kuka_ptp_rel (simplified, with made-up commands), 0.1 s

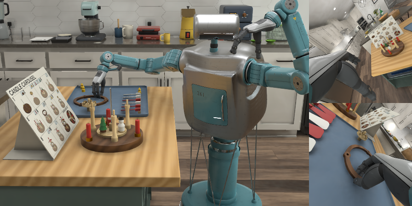R joints 141 124 -105 93 97 -77 -44, 323 -630 20, 0 0 -100, 97 23 0, 11, tips 15 32 124, 24 59 125, 7 59 125. L joints 112 60 -18 111 98 -114 27, 420 316 381, 23 -11 -97, -87 42 -26, 96, tips 15 12 123, 21 -106 124, 4 -106 125. Torso joints 146. Base. Camera 1701 994 626, -72 -63 -30, -66 75 0

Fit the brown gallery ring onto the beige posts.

R: GRIP(0.0)
